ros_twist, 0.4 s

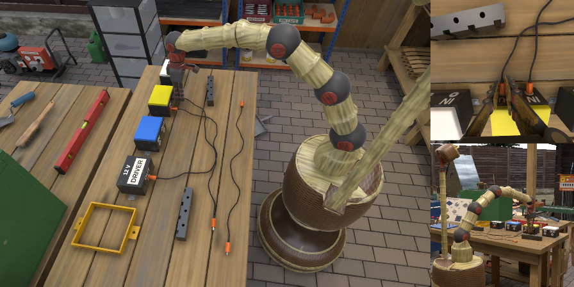R 763 56 928, 7 2 -100, -37 93 -1, 14. Base. Camera 154 783 1776, 31 -52 -80, -88 -48 -2

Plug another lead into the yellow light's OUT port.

twist: {linear: {x: 0.027, y: 0.008, z: 0.007}, angular: {x: 0.02, y: -0.03, z: 0.00}}
gripper: {position: 0.000}
cmd_vel: {linear: {x: -0.001, y: 0.000}, angular: {z: 0.000}}
